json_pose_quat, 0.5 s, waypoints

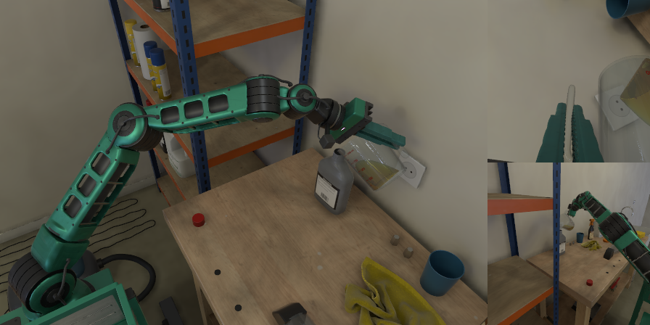R -2 -940 346, -51 -76 -40, 52 10 -85, 9. Camera -424 -280 924, 65 -35 -68, -50 -87 -2
{"arm": {"position": [-0.002, -0.940, 0.346], "rotation": [0.058, -0.392, -0.740, 0.544], "gripper": 0.009}}

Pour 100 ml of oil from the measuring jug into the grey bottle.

{"arm": {"position": [0.016, -0.935, 0.364], "rotation": [0.106, -0.350, -0.723, 0.586], "gripper": 0.000}}
